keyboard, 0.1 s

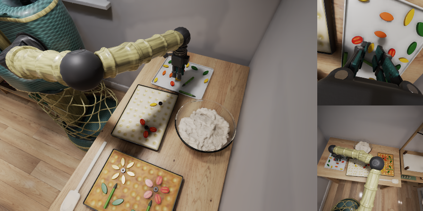R 80 744 712, 0 100 0, 44 0 90, 25. Camera 802, -3 83 56, 100 4 0

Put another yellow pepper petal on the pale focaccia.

> f6 e1
